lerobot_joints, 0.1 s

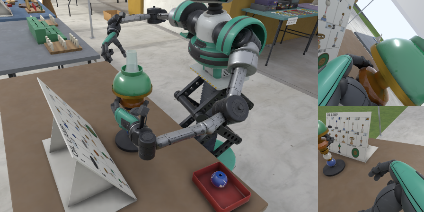R joints 67 76 -58 111 119 -49 12, 478 -169 200, -27 64 -72, 92 40 0, 75, tips 15 1 125, 24 92 126, 6 91 125, -10 40 66, -22 39 60. L joints 48 39 -22 58 133 -93 1, 524 229 185, -58 -82 -1, -82 58 1, 82, tips 17 2 125, 25 -96 126, 7 -96 125, -10 -42 56, -22 -42 51. Torso joints 202. Base. Camera 726 886 618, -35 -76 -55, -92 39 5
{"right_j1.pos": 67.5, "right_j2.pos": 76.0, "right_j3.pos": -58.1, "right_j4.pos": 111.3, "right_j5.pos": 119.3, "right_j6.pos": -48.7, "right_j7.pos": 11.8, "right_grip.pos": 78, "right_thumb_x.pos": 15.2, "right_thumb_y.pos": 1.3, "right_thumb_z.pos": 124.7, "right_index_x.pos": 23.7, "right_index_y.pos": 91.6, "right_index_z.pos": 125.9, "right_middle_x.pos": 5.8, "right_middle_y.pos": 91.3, "right_middle_z.pos": 125.4, "right_ring_x.pos": -10.3, "right_ring_y.pos": 40.1, "right_ring_z.pos": 65.8, "right_little_x.pos": -21.8, "right_little_y.pos": 38.7, "right_little_z.pos": 60.0, "left_j1.pos": 48.3, "left_j2.pos": 39.3, "left_j3.pos": -21.5, "left_j4.pos": 58.3, "left_j5.pos": 133.1, "left_j6.pos": -93.4, "left_j7.pos": 0.9, "left_grip.pos": 86, "left_thumb_x.pos": 16.9, "left_thumb_y.pos": 1.6, "left_thumb_z.pos": 124.7, "left_index_x.pos": 24.8, "left_index_y.pos": -95.6, "left_index_z.pos": 125.5, "left_middle_x.pos": 6.7, "left_middle_y.pos": -96.2, "left_middle_z.pos": 125.2, "left_ring_x.pos": -9.8, "left_ring_y.pos": -42.3, "left_ring_z.pos": 56.1, "left_little_x.pos": -21.8, "left_little_y.pos": -41.7, "left_little_z.pos": 50.7, "t1.pos": 201.6, "forward.pos": 0.0, "left.pos": 0.0, "turn_left.pos": 0.0}

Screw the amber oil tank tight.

{"right_j1.pos": 67.4, "right_j2.pos": 75.9, "right_j3.pos": -58.1, "right_j4.pos": 111.3, "right_j5.pos": 119.3, "right_j6.pos": -48.7, "right_j7.pos": 11.7, "right_grip.pos": 79, "right_thumb_x.pos": 15.2, "right_thumb_y.pos": 1.6, "right_thumb_z.pos": 124.6, "right_index_x.pos": 23.7, "right_index_y.pos": 91.7, "right_index_z.pos": 125.8, "right_middle_x.pos": 5.8, "right_middle_y.pos": 91.4, "right_middle_z.pos": 125.5, "right_ring_x.pos": -10.3, "right_ring_y.pos": 40.0, "right_ring_z.pos": 66.0, "right_little_x.pos": -21.5, "right_little_y.pos": 38.6, "right_little_z.pos": 60.1, "left_j1.pos": 62.8, "left_j2.pos": 31.5, "left_j3.pos": -28.4, "left_j4.pos": 37.3, "left_j5.pos": 128.7, "left_j6.pos": -109.9, "left_j7.pos": -4.6, "left_grip.pos": 70, "left_thumb_x.pos": 13.9, "left_thumb_y.pos": -12.5, "left_thumb_z.pos": 125.7, "left_index_x.pos": 23.1, "left_index_y.pos": -87.8, "left_index_z.pos": 126.4, "left_middle_x.pos": 6.8, "left_middle_y.pos": -87.8, "left_middle_z.pos": 125.2, "left_ring_x.pos": -9.9, "left_ring_y.pos": -42.5, "left_ring_z.pos": 55.9, "left_little_x.pos": -21.0, "left_little_y.pos": -40.9, "left_little_z.pos": 51.3, "t1.pos": 202.4, "forward.pos": 0.1, "left.pos": 0.0, "turn_left.pos": 0.0}
